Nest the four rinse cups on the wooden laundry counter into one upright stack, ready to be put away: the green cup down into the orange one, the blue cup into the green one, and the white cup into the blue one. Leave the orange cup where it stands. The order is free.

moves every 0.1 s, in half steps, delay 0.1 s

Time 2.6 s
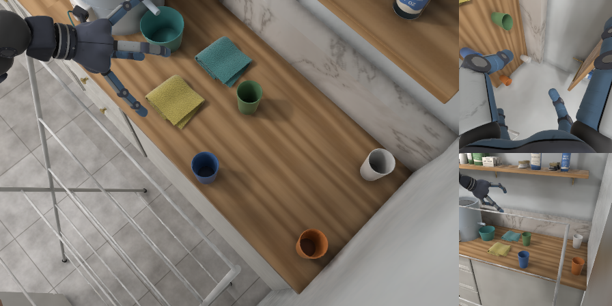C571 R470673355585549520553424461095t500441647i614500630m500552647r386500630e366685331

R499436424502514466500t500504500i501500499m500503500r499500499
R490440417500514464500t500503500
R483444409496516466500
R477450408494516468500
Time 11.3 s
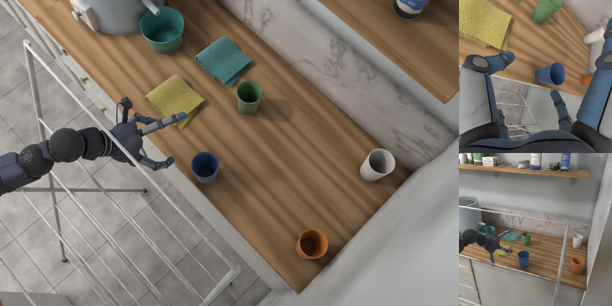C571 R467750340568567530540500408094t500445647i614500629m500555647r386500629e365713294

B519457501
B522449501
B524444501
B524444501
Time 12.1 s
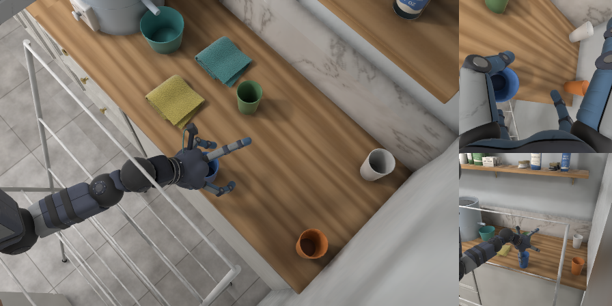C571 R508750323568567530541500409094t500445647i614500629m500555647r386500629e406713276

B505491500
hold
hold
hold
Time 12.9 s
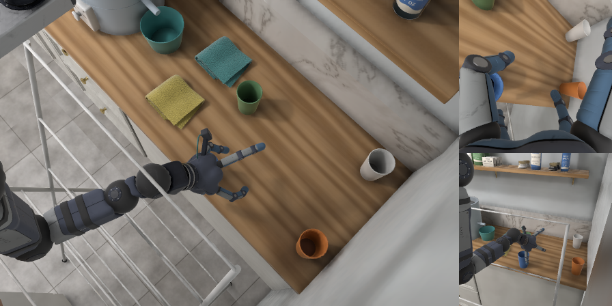C571 R510750322567568531542500409094t500445647i614500629m500555647r386500629e407713275

R415520510497486506500
R411518513497482506500
R416514508497482506500
R432510506497486506500
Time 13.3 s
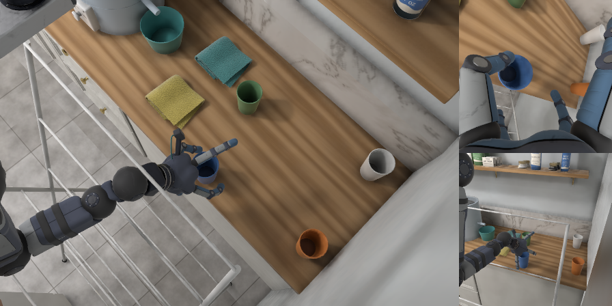C571 R491754324560571537552500415094t500445647i614500629m500555647r386500629e397710266

R462512505497492504500
R488518501
R500516500
R500512500
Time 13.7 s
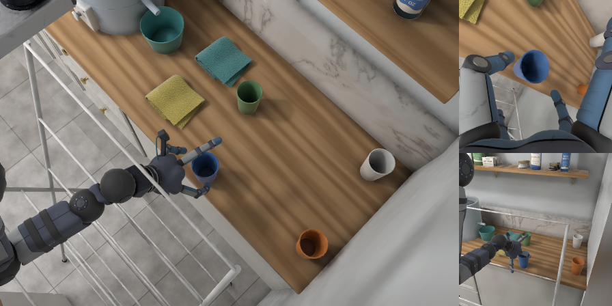C571 R486757325557573537555499417094t500445647i614500629m500555647r386500629e396709263

R500506502
hold
R500502500
hold
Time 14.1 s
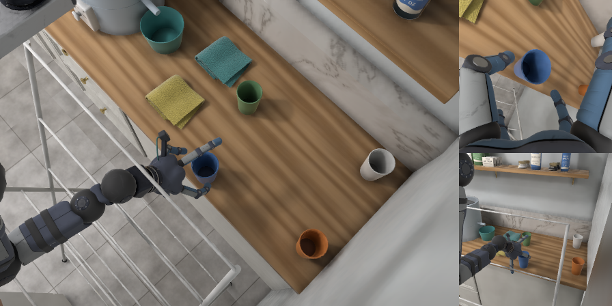C571 R486758325557573538555500417094t500445647i614500629m500555647r386500629e396709263

R502502500t500501500m500498500
R511510507t500505500m500496500
R520520514t500504500i499500501m500495500r501500501
R524522517t500501500i501500500m500499500r500500501
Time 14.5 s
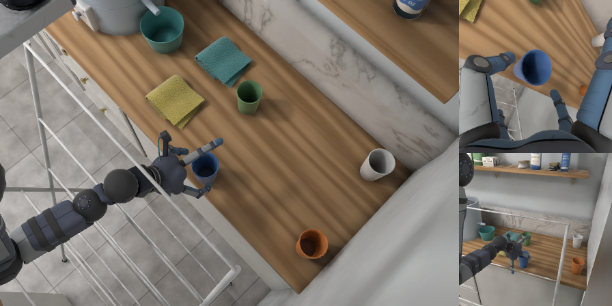C571 R488760326557573537555500417087t500448647i614500629m500552647r386500629e398710265

R522522515t500502500m500497500
R517520510t500505500m500494500
R511518507t500509500i499500501m500491500
Rt500511500m500489500
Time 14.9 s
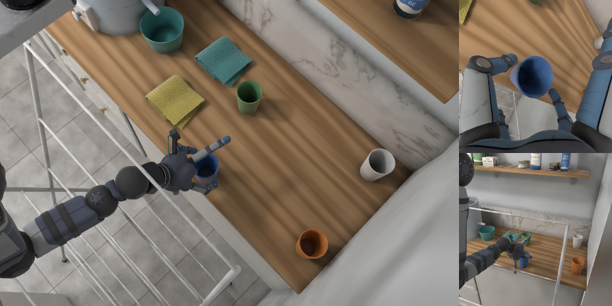C571 R492765329557573537555500417077t500453647i615500629m500547647r386500629e402711268

R502502502m500493500
R500500500t500504499i498500501m500494499r501500501
Rt500506498i496500504m500489497r504500504
Rt500508497i494500505m500485496r506500505
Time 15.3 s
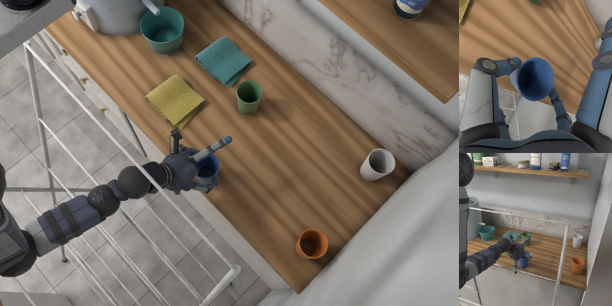C571 R493765329557573538555500417068t500458647i613500631m500542647r387500630e402711268

Ri494500505m500487497r507500506
R500496502t500510498i494500505m500486497r508500506
R507472509500498502500i494500505
R519448522498496504500i493500505r504500503
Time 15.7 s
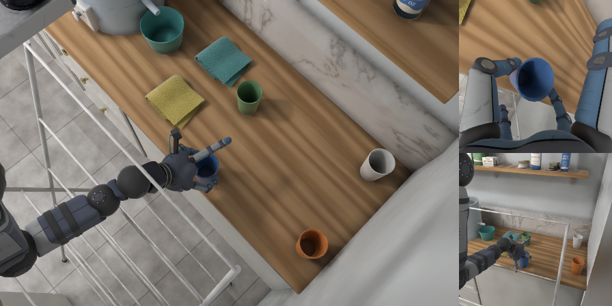C571 R493763330556574538556500417067t500459646i606500636m500542646r397500638e402711269

R540448548498494504500i495500503r504500502
R559458567498494502500
R565452575500494498500i496500502r502500501
R561442569503494496500i494500503r505500503
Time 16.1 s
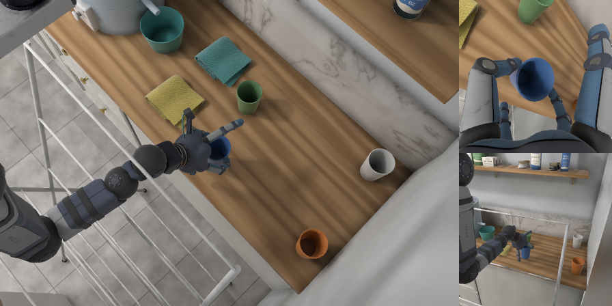C571 R504752342554574539559500419067t500459647i600500640m500542647r401500641e416714278

R557438568507494493500
R557438568507494491500i494500503
R550444579505492493500i494500503
R545458589502492498500
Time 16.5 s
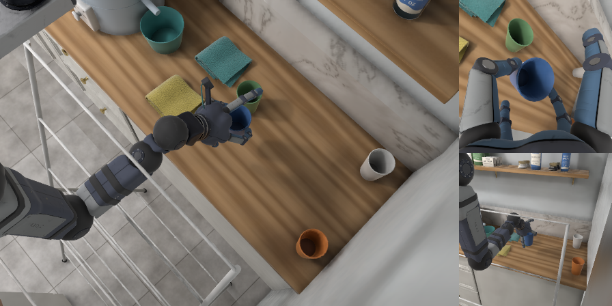C571 R515739357556570545563500422067t500459647i593500644m500542647r405500643e430713289

R536474598500490502500
R528486599497488504500
R518498586497488504500
R511504571497490504500
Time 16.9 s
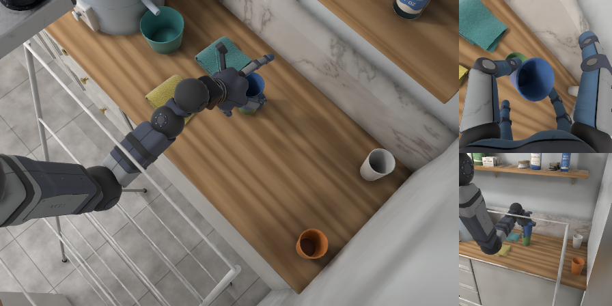C571 R522736378550572548569500428067t500459647i590500645m500542647r405500643e444708303

R505510538
R502512514
R498514498
R500510500
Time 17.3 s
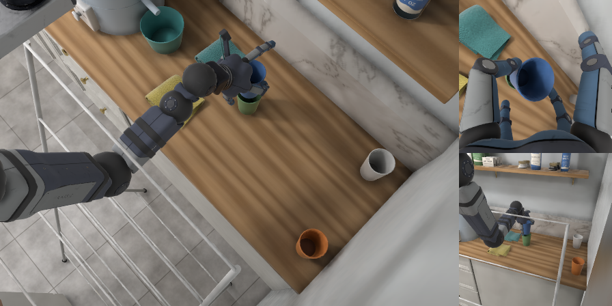C571 R522738383548573548571500429067t500459647i590500645m500542647r405500643e446707306

hold
hold
hold
R502504500
R502508500
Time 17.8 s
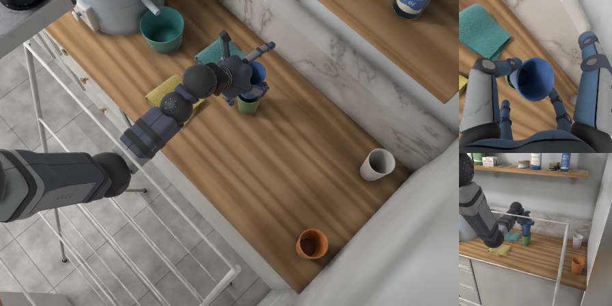C571 R523739383548573548571500429067t500459647i590500645m500542647r405500643e446707306

R502510500
R502512500
R500518500
R500524500
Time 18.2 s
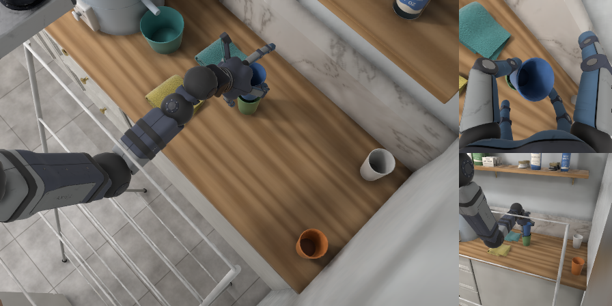C571 R523742383548573548571500429067t500459647i590500645m500542647r405500643e446707306

R500530500
R500536498
R500538498
R500536500
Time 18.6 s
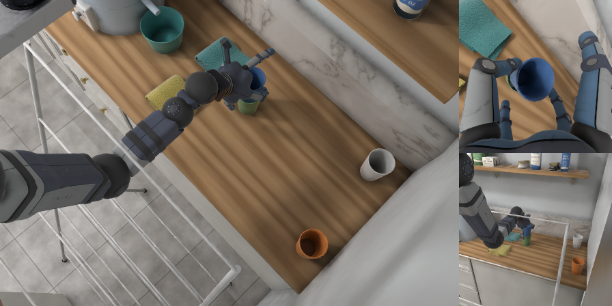C571 R523748383548573548571500429067t500459647i590500645m500542647r405500643e445707305

R500528500
R498520500
hold
R500504500
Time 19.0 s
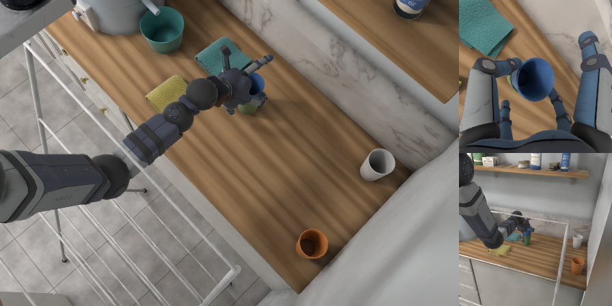C571 R523754383548573549571500429066t500459647i590500645m501542647r405500643e445707305

R500504498498500500500
hold
hold
R500500500500500500500
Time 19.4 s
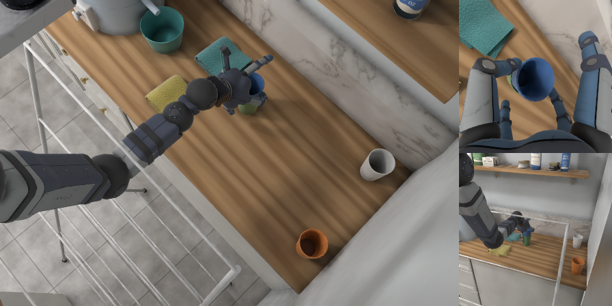C571 R523754383548573548571500429066t500459647i590500645m500542647r406500644e445707305

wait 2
Rm498485497r501500500
R500500500
hold
Rm499485496r503500501
hold
Rt500509498m499486497r503500501
Rt500504499m499493499r500500501
R498502500t500500499m500500501r498500499
R498504500t500499500m500501500
hold
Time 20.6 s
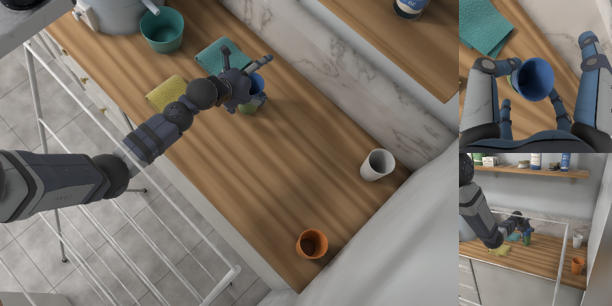C571 R523754383548573548571500429069t500458646i590500645m501543647r408500644e445707305

Rt500499500m500501499
Rt500498500m500501500
Rt500495500i503500499m500505500r497500499
Ri513500493m500504500r489500494
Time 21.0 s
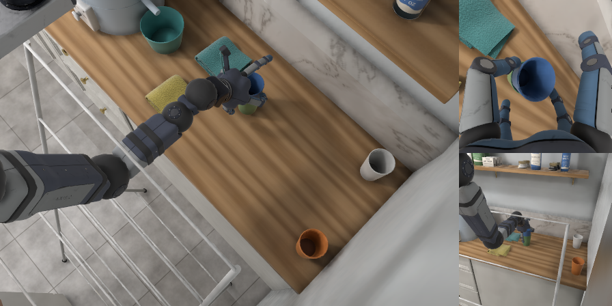C571 R523754383548573548571500429074t500455646i591500645m501545647r406500643e445707305

Ri514500492r485500490
Ri513500491r487500491
Ri511500492r489500492
Ri510500492r493500495
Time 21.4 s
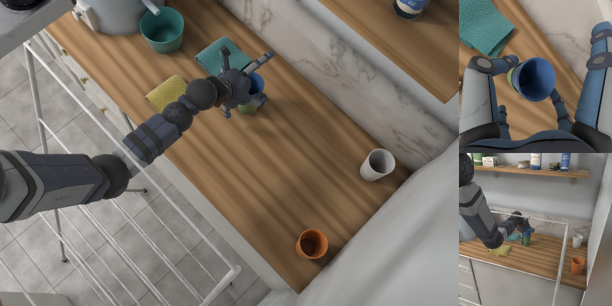C571 R523754383548573548571500429079t500452646i609500634m501548647r389500632e445707305

Rr495500496
Ri504500496
hold
R495486493t500496500m499504500r499500499
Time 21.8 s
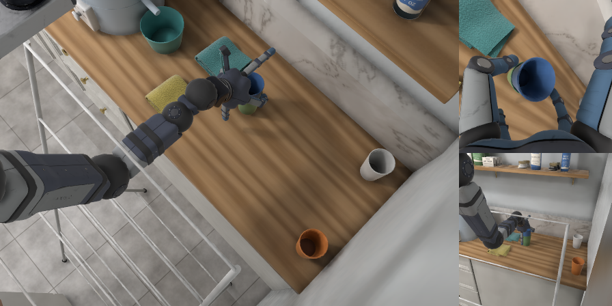C571 R523754383548573548571500429079t500452646i613500630m501548647r386500630e445707305

R484464482t500492500m499507500
R477458475502500498500
R475466475505500493500t500496500m500504500
R481486480507500493500i500500501
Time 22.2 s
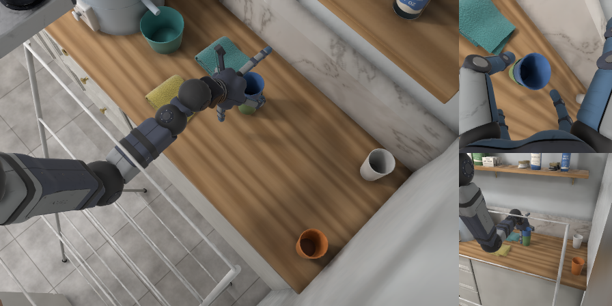C571 R518746378550570550571500429093t500445646i614500629m500554647r386500629e440710301

R491506491
R500516500i500500501
R500516502
R500510500
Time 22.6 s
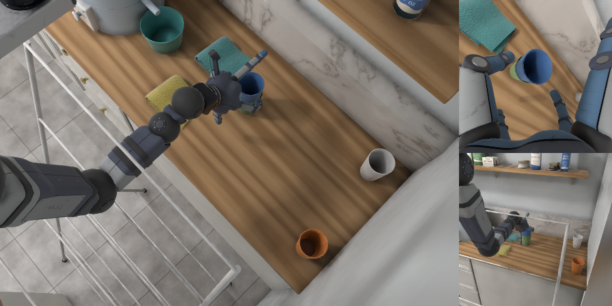C571 R518749377551569551571500429093t500445647i614500630m500555647r386500629e438711299

Ri501500499
Ri502500498
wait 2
R504514503t500504500i502500498m500496500
R509534509t500503500r501500501
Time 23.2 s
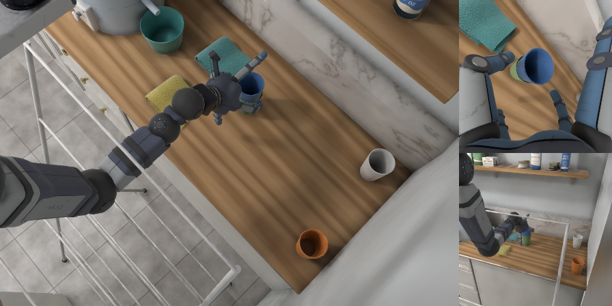C571 R518749378551569551571500429093t500445647i613500631m500555647r386500629e439711299

R514546514t500507500i499500501m500490499r505500504
R516548516t500502500i502500498m500498500r499500500
R516544516t500503500m500497500r499500499
R514536512t500501500r497500498
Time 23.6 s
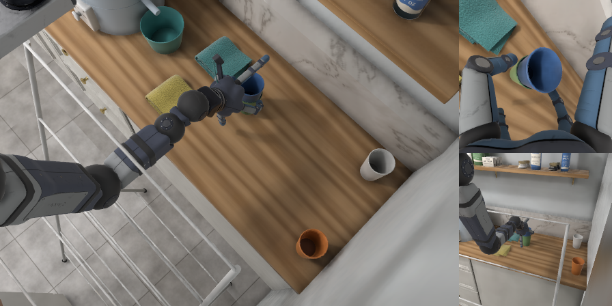C571 R521759380551569551571500429082t500450647i612500632m500548646r387500631e442709302

R509528511t500504500m500496500
R507520507t500507500m500493500
R505512505t500509500m500490500
Rt500505500m500495500
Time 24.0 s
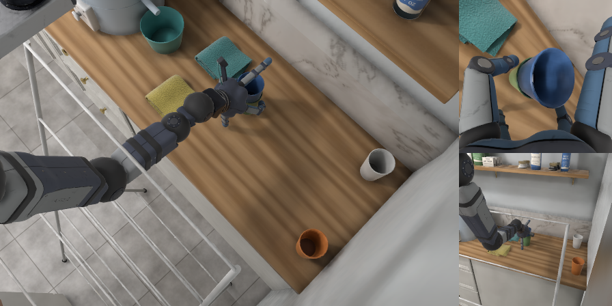C571 R523764383551569551571500429071t500456647i612500632m500544647r385500629e444708305

Rt500501500m500499500
Rt500503499m500495499r501500501
Rt500507498i500500499m500489497r503500503
Rt500510497i496500503m500485496r507500506
Rt500509498i494500505r507500506
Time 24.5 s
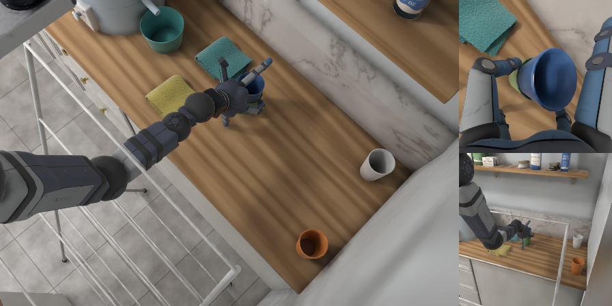C571 R523765383551569551571500429065t500459646i610500633m500541646r387500631e444708305

R505484491500504500500t500509498i495500504r507500506
R509460477498508502500i497500502r507500505
R516450452498514502500i497500502r506500504
R526452428498520502500r505500503
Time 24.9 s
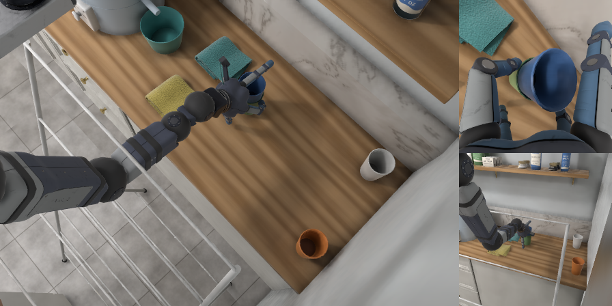C571 R524759379552570549568500427065t500459646i603500639m500540646r396500638e443709302

R532460412497524504500i497500502r505500503
R537466407497528504500r506500503
R537472405498530502500r506500503
R537476405498530500500r505500503
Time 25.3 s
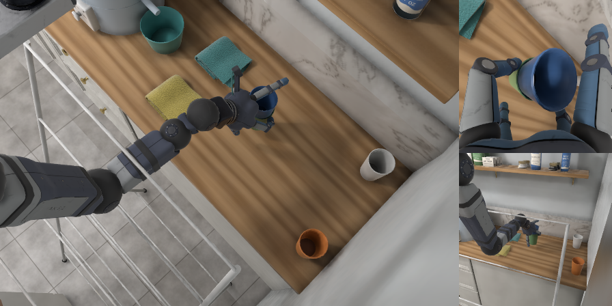C571 R531751360558572537553501415065t500459646i600500641m500540646r403500642e441710297

R539476405498530500500r505500503
R539476407500532498500
R537476407502532496500
R539474407501532494500r501500500
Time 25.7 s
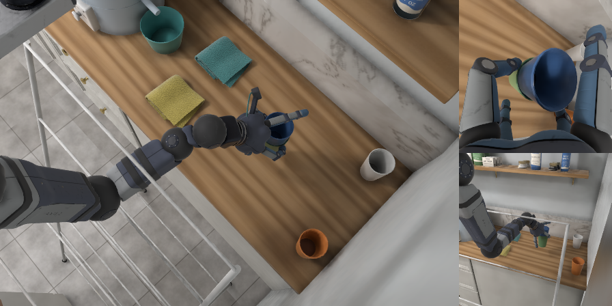C571 R540745337566572522530501405065t500459646i599500641m500540646r408500645e441711294

R541474404501532492500
R541472406501532488500
R539476407499530490500r501500500
R537478407499528492500
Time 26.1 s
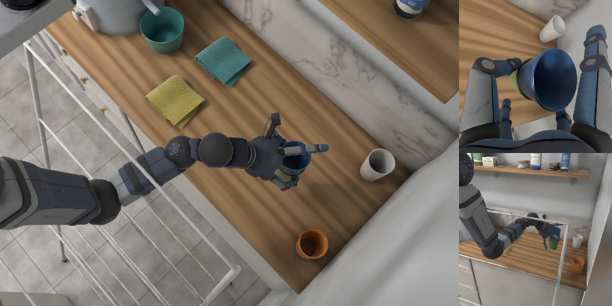C571 R548740319573567508511500401065t500459646i599500641m500540646r409500645e442711293

R537480403499524494500
R534486401500520498500
R534490401500516502500
R530494402498514504500
